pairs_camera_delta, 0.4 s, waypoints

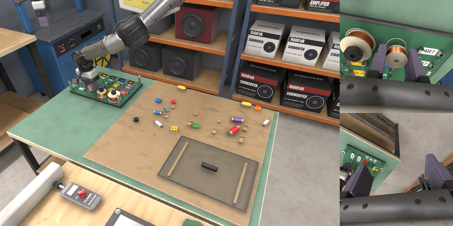R -654 -486 1241, 1 76 65, -32 -62 72, 94. L -405 -136 1214, 0 75 66, -91 -28 32, 35. Base. Camera 744, 0 -75 -66

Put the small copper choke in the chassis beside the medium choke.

R: position x=+0 y=+0 z=+0 | L: position x=+0 y=+13 z=+12 grip=-35 | base forward=+0 left=+0 turn_left=+0.0
